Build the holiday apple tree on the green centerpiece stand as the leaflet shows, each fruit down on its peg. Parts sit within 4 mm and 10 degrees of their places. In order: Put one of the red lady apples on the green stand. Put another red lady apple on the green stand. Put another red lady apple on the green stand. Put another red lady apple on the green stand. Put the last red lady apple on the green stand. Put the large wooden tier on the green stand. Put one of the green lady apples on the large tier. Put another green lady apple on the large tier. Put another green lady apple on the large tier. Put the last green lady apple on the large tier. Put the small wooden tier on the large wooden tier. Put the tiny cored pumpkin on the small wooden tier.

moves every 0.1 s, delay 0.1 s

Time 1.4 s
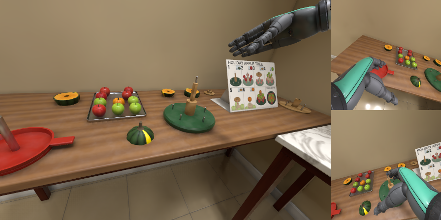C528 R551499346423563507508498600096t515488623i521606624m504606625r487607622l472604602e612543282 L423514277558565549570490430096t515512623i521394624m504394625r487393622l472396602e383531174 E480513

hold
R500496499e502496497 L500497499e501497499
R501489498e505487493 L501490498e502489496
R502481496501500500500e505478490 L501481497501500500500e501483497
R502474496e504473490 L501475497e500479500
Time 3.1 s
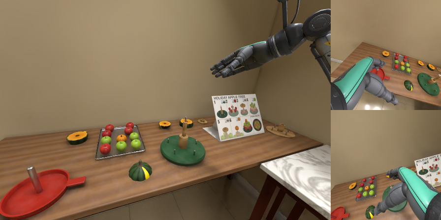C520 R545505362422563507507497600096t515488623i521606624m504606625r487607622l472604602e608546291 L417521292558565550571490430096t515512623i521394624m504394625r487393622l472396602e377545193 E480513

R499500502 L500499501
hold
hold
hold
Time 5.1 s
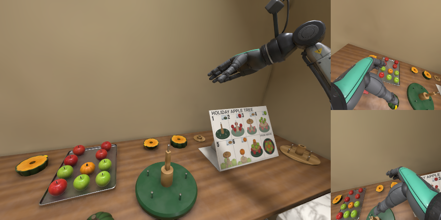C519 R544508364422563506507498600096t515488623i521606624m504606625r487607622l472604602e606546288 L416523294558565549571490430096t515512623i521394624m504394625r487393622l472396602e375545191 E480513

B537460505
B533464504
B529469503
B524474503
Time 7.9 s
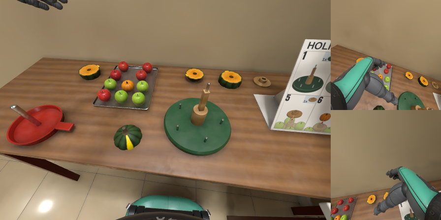C551 R596496340432563537546498589096t515488623i521606624m504606625r487607622l472604602e625533247 L451511327573565522537490408096t515512623i521394624m504394625r487393622l472396602e375532250 E504544

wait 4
Li501500500r500513502l500503502
Li502500500m501500500r501546492l502524507
Li502500500m502500500r502560468l506556494
Lr502547450l507559464
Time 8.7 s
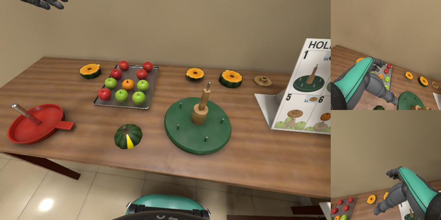C551 R596496339432563537546498589096t515488623i521606624m504606625r487607622l472604602e625533247 L451511327573565522537490408096t515512623i522395624m504394625r488414622l472404606e375532251 E504544

Lr502519457l504535454
Ll501507469
Ll500499487
Lr500499497
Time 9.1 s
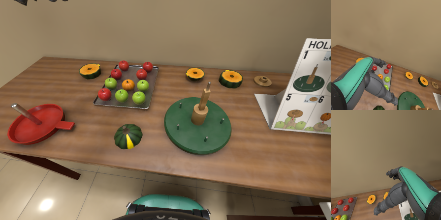C551 R596496339432563537546498589096t515488623i521606624m504606625r487607622l472604602e625533247 L451511327573565522537490408096t515512623i523394624m506394625r490460569l478462565e375532251 E504544

L499504501500499501500r500500498
L499509503500499503500t500499500i500503501m500501500r500500499
L498518507501497506500t500494501i500510501m500507500
L497526510501496509500t500488501i500514501m500512500
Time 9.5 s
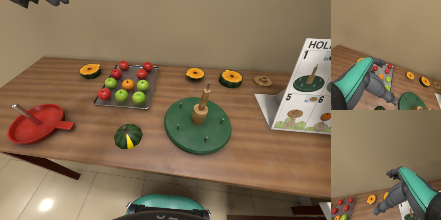C551 R596496339432563537546498589096t515488623i521606624m504606625r487607622l472604602e625533247 L450513327571567523538490408096t515512623i523395625m506394625r490460566l478461560e375532250 E504544

L495536514501494512500t500486501i501511500m500512500
L494544517501493514500t500490500i501504500m500505500
L494549518501493515500t500496500i500502500m500505500
L494550518501493515500t500494500i500504500m500504500r500500499l500500499
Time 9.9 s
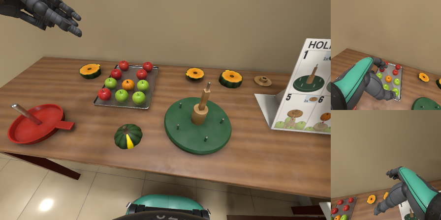C551 R596496339432563537546498589096t515488623i521606624m504606625r487607622l472604602e625533247 L448528334557577529546499411074t515497624i524409626m506407625r490460566l479461560e375533250 E504544

L493551518501493514500t500499500i500499500m500501500
L492552518501493514500i500499500m500501500
L490551517501493514500t500502500i500499500
L489551516500494513500r500500501
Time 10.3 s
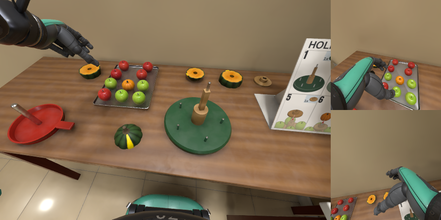C551 R596496339432563537546498589096t515488623i521606624m504606625r487607622l472604602e625533247 L444550342537587534554510416070t515494624i524410626m506409625r490460566l478461559e376540254 E504544

L488552514500494512500
L487552513500494511500
L488546511500495510500
L489539508500496509500
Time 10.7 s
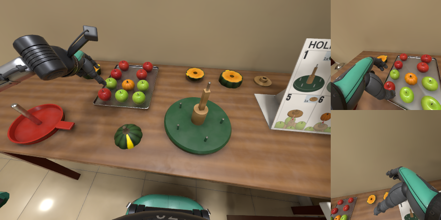C551 R596496339432563537546498589096t515488623i521606624m504606625r487607622l472604602e625533247 L438572348517592536558520421070t515495624i524410626m506410625r490460566l478461559e379548257 E504544

L491528505500497507500
L494519503500498504500
L497510501
L499504500
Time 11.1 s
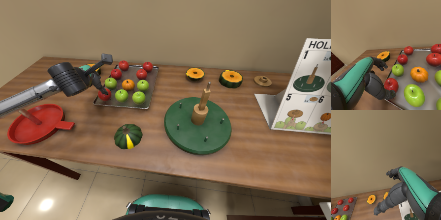C551 R596496339432563537546498589096t515488623i521606624m504606625r487607622l472604602e625533247 L433585351507593537559526424070t515495624i524410626m506410625r490460566l478461559e381553257 E504544

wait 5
L500499500
hold
hold
L500502500e499497500
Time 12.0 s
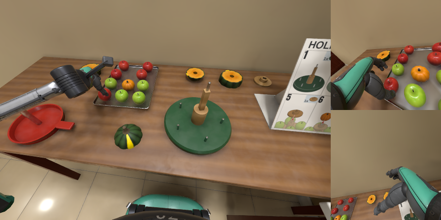C551 R596496339432563537546498589096t515488623i521606624m504606625r487607622l472604602e625533247 L433586351506593537559526424070t515495624i524410626m506410625r490460566l478461559e381554257 E504544

L500506499
L499510498
L498515497
L499517498
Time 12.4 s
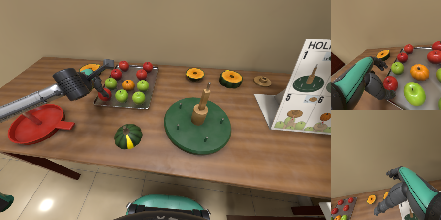C551 R596496339432563537546498589096t515488623i521606624m504606625r487607622l472604602e625533247 L433589351506593537559526424070t515495624i524410626m506410625r490460566l478461559e381553257 E504544

L500517499t500497500i500502500m500503500
L500514499t500495500i500504500m500505500
L500509499i500504500m501505500
L500504500t499500500i500499500m501500500
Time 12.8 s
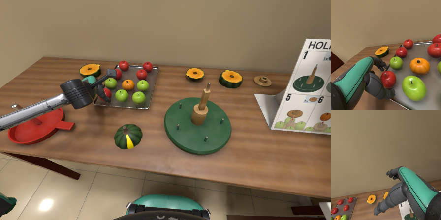C551 R596496339432563537546498589096t515488623i521606624m504606625r487607622l472604602e625533247 L433596350506593537559526424065t515493624i524412626m506413625r490460566l478461559e381555256 E504544

Lt500495500i500502500m500502500r500499499
L500500500t500499500m500501500
Lt500498500i500501500m500502500
Lt500493500i500503500m500505500r500500499l501499499
Lt500496500i500504500r500500501l501500500
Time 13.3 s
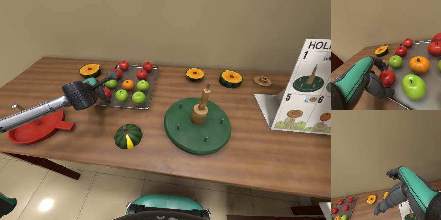C551 R596496339432563537546498589096t515488623i521606624m504606625r487607622l472604602e625533247 L433597350506593537559526424059t515489624i524415626m506416625r490459565l478461559e381555256 E504544

Lt500496500i500504500m500505500
Lt500496500i500505500m500501500l500500501
Lt500501500i500505500
Li500505500
Lt500496499i500501499m500503499r500500499
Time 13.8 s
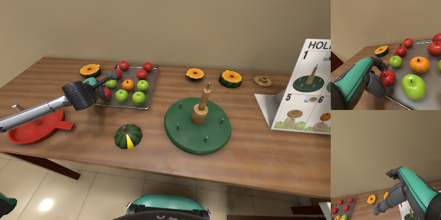C551 R596496339432563537546498589096t515488623i521606624m504606625r487607622l472604602e625533247 L433597350506593537559526424050t515485625i524421626m506420626r490459566l479461560e381555256 E504544

Lt501488499i499503500m500505499r500500497l500500498
Lt501483497i499505499m500507498l501500497
Lt501485498i499506499m500507499r500500497
Li499508499m500508499r500500497l501499497
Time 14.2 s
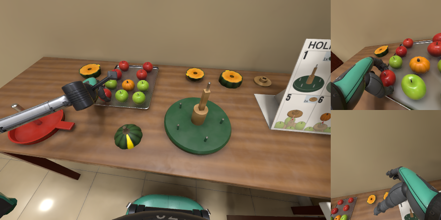C551 R596496339432563537546498589096t515488623i521606624m504606625r487607622l472604602e625533247 L433597350506593537559526424047t515483624i524421625m506421625r490460564l479461557e381555256 E504544

Lr500500497
Lm500508498r500500497l500500498
Lr500500497l500500498
L500499500
L501494499r500499497l500499498
L502488499501501501500
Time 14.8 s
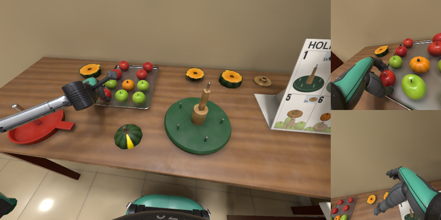C551 R596496339432563537546498589096t515488623i521606624m504606625r487607622l472604602e625533247 L433597350506593537559526424046t515483624i524422625m506422625r490460559l479460553e381555256 E504544

L507480498501504501500
L514473495500508500500t500485498r499499499l500499499
L524467492500514500500
L532464489500519500500
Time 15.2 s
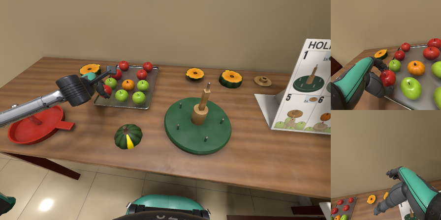C551 R596496339432563537546498589096t515488623i521606624m504606625r487607622l472604602e625533247 L436589349508593537554527421046t515483624i523422625m506422625r490459557l478459552e380553256 E504544

L538464485500523500500
L540465483500525500500
L542467481500525499500e498489504
L543469478500525499500
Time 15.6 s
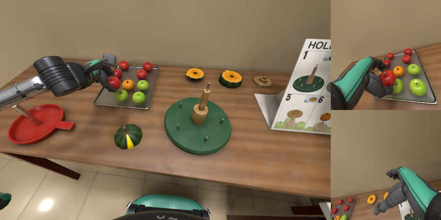C551 R596496339432563537546498589096t515488623i521606624m504606625r487607622l472604602e625533247 L452575343518593532527527407046t515483625i523422625m506422625r490458556l478458551e379549257 E504544

L543472476500526500500
L543474475500526499500
L544477473500526499500
L545479471500526499500
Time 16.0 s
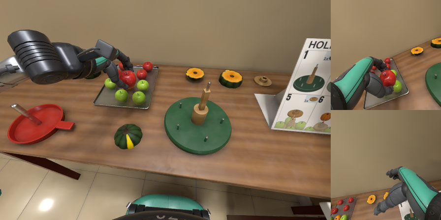C551 R596496339432563537546498589096t515488623i521606624m504606625r487607622l472604602e625533247 L471562333529593523491527404046t514483625i523422625m506422625r490458556l478458551e380547261 E504544

L546483470500525499500
L546486470499523500500
L547491469499521500500
L547495469500520499500
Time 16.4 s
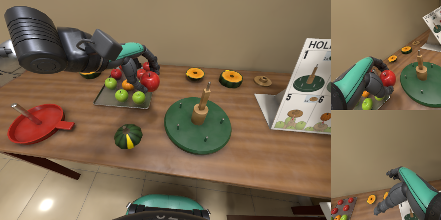C551 R596496339432563537546498589096t515488623i521606624m504606625r487607622l472604602e625533247 L491555320535593511457527414046t514483625i523422625m506422625r490458556l478458551e388551271 E504544

L548500469500518499500
L548503470500515499500e534509528
L548508472500513500500
L546513475500511500500
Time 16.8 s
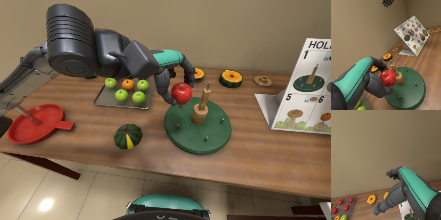C551 R596496339432563537546498589096t515488623i521606624m504606625r487607622l472604602e625533247 L511555307537593501436527428046t514483625i523422625m506422625r490458556l478458551e402556284 E504544

L540519479500509499500t502485497i500506499r500499499
L532525484500507499500
L520530490500504499500
L511532495500502499500
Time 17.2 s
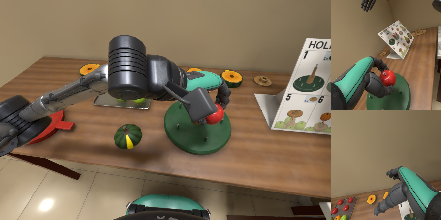C551 R596496339432563537546498589096t515488623i521606624m504606625r487607622l472604602e625533247 L529563298537593496426526438046t515483624i524422625m506422625r490457556l478458551e416561291 E504544

L504531498
L501527499
L499520500
L499513500
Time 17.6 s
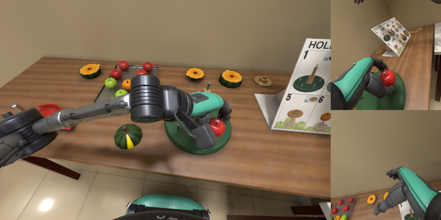C551 R596496339432563537546498589096t515488623i521606624m504606625r487607622l472604602e625533247 L532576296537593495425527439046t515483624i524422625m506422625r490457556l478458551e416568287 E504544

L500506500
hold
hold
hold
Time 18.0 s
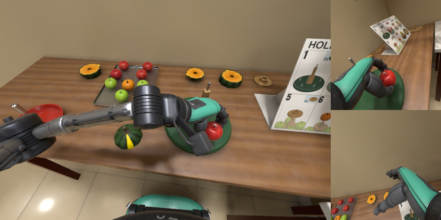C551 R596496339432563537546498589096t515488623i521606624m504606625r487607622l472604602e625533247 L532580296537593495426527439046t515483624i524422625m506422625r490457556l478458551e415570285 E504544

L499500500
L499501501
L499502503
L498503503
L498504503
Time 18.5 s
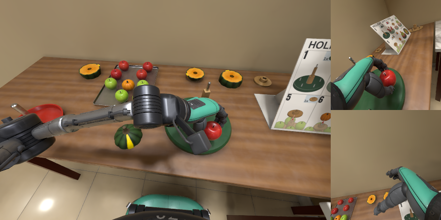C551 R596496339432563537546498589096t515488623i521606624m504606625r487607622l472604602e625533247 L532580297537593495425527439046t515483624i524422625m506422625r490457556l478458551e414570285 E504544

L499504501
L500504500
L500505500
L500505500
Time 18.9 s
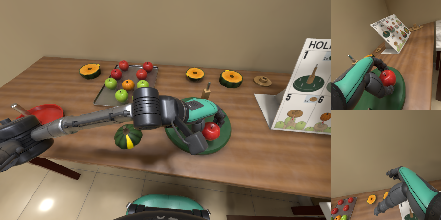C551 R596496339432563537546498589096t515488623i521606624m504606625r487607622l472604602e625533247 L531582297537593495425527439046t515483624i524422625m506422625r490457556l478458551e414570284 E504544

L500505500
L500505500
L500505500
L500505500
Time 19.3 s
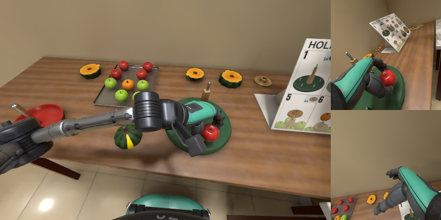C551 R596496339432563537546498589096t515488623i521606624m504606625r487607622l472604602e625533247 L531585298537593495426527439046t515483624i524422625m506422625r490457556l478458551e413571283 E504544

L500505500
L500505500
L499505499e498499500
L499505499
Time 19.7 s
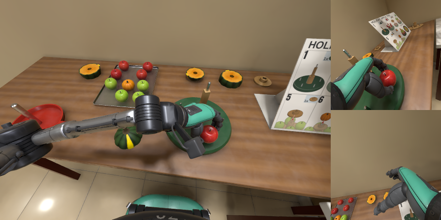C551 R596496339432563537546498589096t515488623i521606624m504606625r487607622l472604602e625533247 L531587298537593495425527439046t515483624i524422625m506422625r490457556l478458551e413572282 E504544

L500504500
L500505500
L500505500
L500505500
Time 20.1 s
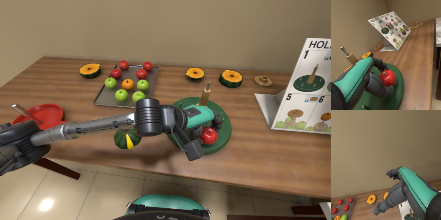C551 R596495339432563537546498589096t515488623i521606624m504606625r487607622l472604602e625533247 L531589297537593495425527439046t515483624i524422625m506422625r490457556l478458551e412572282 E504544

L500505500
L500505500
L500504500
L500502500
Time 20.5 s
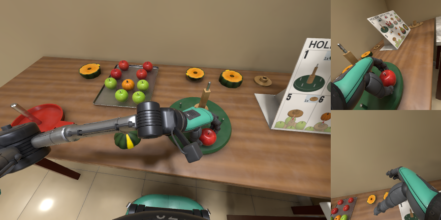C551 R596495339432563537546498589096t515488623i521606624m504606625r487607622l472604602e625533247 L531592297537593495425527439046t515483624i524422625m506422625r490457556l478458551e412573281 E504544

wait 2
L500500500t500493499i499504500m500504499
Lt500501500i500501500m500501500
L500499500i500499500m500499500
Lt500501500i500498500m500498500
L500498500t500501500i500498500m500498500
L500497500t500502500i500497500m500497500
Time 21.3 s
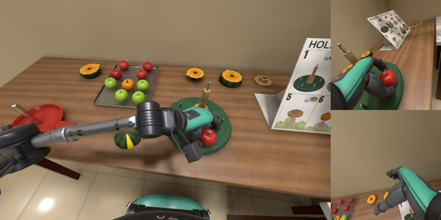C551 R596495339432563537546498589096t515488623i521606624m504606625r487607622l472604602e625533247 L531591297537593495425527439050t516485624i524420625m507419625r490457556l478458551e412573281 E504544

L499493500t500508500i500494500m500494500r500500503l500501501
L497490500t500504500i500499500m500499500r500501504l501503503
L489486502502501501500t500507500i500495500m500495500r500503505l501502505
L480483503503501501500t500505500i500495500m500496500r500502505
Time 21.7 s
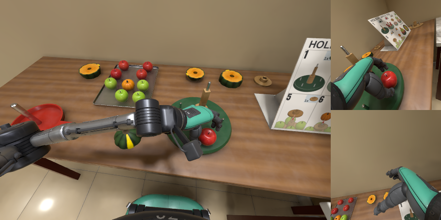C551 R596495339432563537546498589096t515488623i521606624m504606625r487607622l472604602e625533247 L531589298537593495426527439060t516490624i524416625m507415625r490458558l478460553e412572281 E504544

L469482507504501501500r500500504l500500502
L459483512506502501500r500499503l500500502
L453486518507503502500r500500502
L451489523508503502500r500500502l500500502
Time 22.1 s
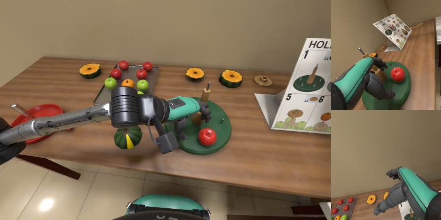C551 R596495339431563537546498589096t515488623i521606624m504606625r487607622l472604602e625533247 L518582301536593501424530442069t515495624i524411625m507411625r490459564l478461557e400564278 E504544

L453490530508503502500
L457492537507503503500r500500501l501500502
L464494544507503504500
L469496548507502504500e495486497
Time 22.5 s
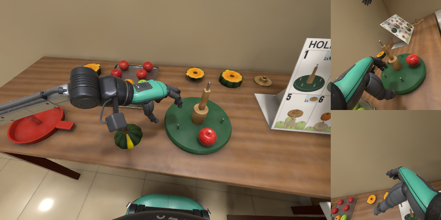C551 R596495339432563537546498589096t515488623i521606624m504606625r487607622l472604602e625533247 L498577314533594510420533449069t515495624i524411625m507411625r490459566l478461559e385551267 E504544

L474498552507502504500
L478500554508503504500
L482503555507503504500
L484504556507502505500
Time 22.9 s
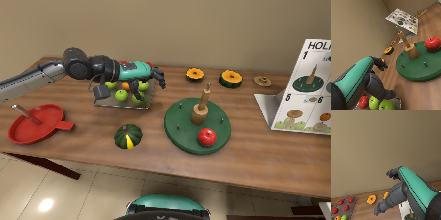C551 R596496340432563537546498589096t515488623i521606624m504606625r487607622l472604602e625533247 L486577336528594519416533456069t515495624i524411625m507411625r490459566l479461560e385548268 E504544

L486506557507502505500
L485507556507502505500
L484509555507502505500e522504523
L482510553507502506500
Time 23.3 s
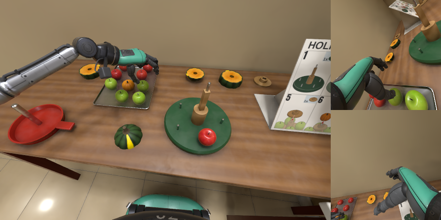C551 R596496339432563537546498589096t515488623i521606624m504606625r487607622l472604602e625533247 L479579360523594526413531463069t515495624i524411625m507411625r490459566l479461560e393552278 E504544

L483511546506502505500
L485510538505501504500
L488507527504501504500
L492504517
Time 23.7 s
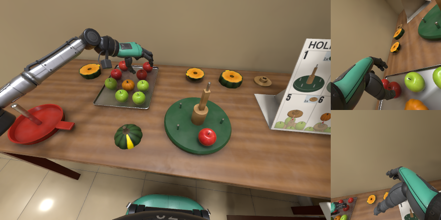C551 R596496339432563537546498589096t515488623i521606624m504606625r487607622l472604602e625533247 L472583381518593532410528468069t515495624i524411625m507411625r490459566l479461560e403553286 E504544

L496502507
L498501502
hold
hold
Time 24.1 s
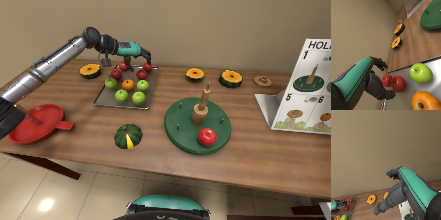C551 R596496339432563537546498589096t515488623i521606624m504606625r487607622l472604602e625533247 L469585385516593534409527469069t515495624i524411625m507411625r490459566l479461560e405553288 E504544

L499503500
L498507500
L497512500
L496517500
L497520500
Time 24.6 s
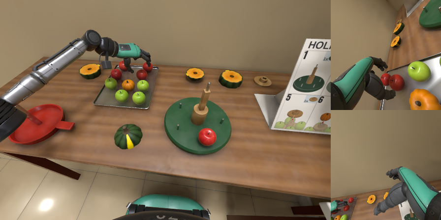C551 R596496339432563537546498589096t515488623i521606624m504606625r487607622l472604602e625533247 L468588385516593534409527469069t515495624i524411625m507411625r490459566l479461560e405555288 E504544

L498520499t500496500i499503500m500503500
L500515500t500495500i499505500m500505500
L500511500t499498500i500501500m500501500
L500505500t500494500i500503500m500502500r500500499l500500499
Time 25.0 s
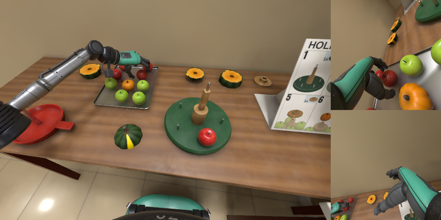C551 R596496339432563537546498589096t515488623i521606624m504606625r487607622l472604602e625533247 L468596385516593534409527469064t516492624i524414625m507414625r490459566l479461560e406558287 E504544

Lt500499500r500501500l500500499
Lt500495500m500503500
Lt500498500i500502500r500500501l500500501
Lt500495500i500505500m500505500
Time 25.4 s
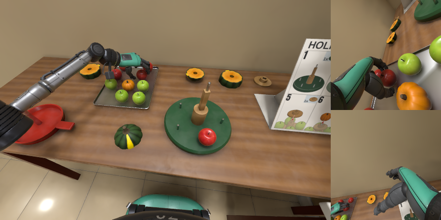C551 R596496339432563537546498589096t515488623i521606624m504606625r487607622l472604602e625533247 L468597385516593534409527469057t515488624i523416625m507416625r490460566l479461559e407559287 E504544

Lt500496500i500505500m500505500
Lt500496500i500505500m500505500
Lt500496500i501500500m500505500
Lt500497500i500501500m500501500r500500499l500500499
Lt500492499i499504499m500503499r500500497l500500498
Lt501486498i499507499m500506498l501500497
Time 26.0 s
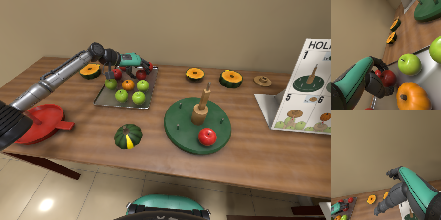C551 R596496339432563537546498589096t515488623i521606624m504606625r487607622l472604602e625533247 L468597385516593534409527469049t515484624i524421625m507421625r490460566l478461559e407559287 E504544

Lr500500497
Lt501485498i500508500m500508499r500500497l501499497
Lr500500497
Lr500500497l500500498
Lr500500497l500500498
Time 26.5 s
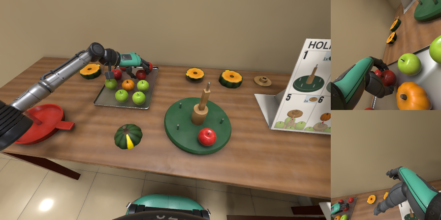C551 R596496339432563537546498589096t515488623i521606624m504606625r487607622l472604602e625533247 L467597385516593534409527469046t516483624i524422626m507422625r490460561l479460555e407559287 E504544

L500498499
L500493499i499507499r500499497l500499498
L503487497e495492501
L509480493
